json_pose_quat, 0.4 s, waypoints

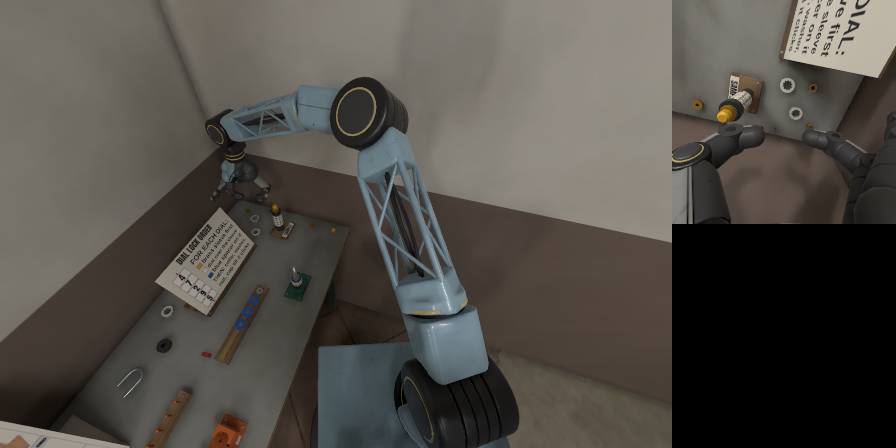R 703 489 171, 0 1 -100, 14 99 1, 43, tips 0 -35 158, 30 125 157, 0 32 160, -30 124 157. Base. Camera 17 200 819, 64 -3 -76, -4 -100 0
{"arm": {"position": [0.703, 0.489, 0.171], "rotation": [0.003, -0.070, -0.998, -0.007], "gripper": 0.043, "thumb": [0.000, -0.035, 0.158], "index": [0.030, 0.125, 0.157], "middle": [0.000, 0.032, 0.160], "ring": [-0.030, 0.124, 0.157]}, "base": [0.000, 0.000, 0.000]}

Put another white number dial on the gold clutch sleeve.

{"arm": {"position": [0.749, 0.519, 0.100], "rotation": [0.001, 0.116, -0.993, -0.015], "gripper": 0.044, "index": [0.030, 0.126, 0.157], "middle": [0.000, 0.032, 0.161]}}
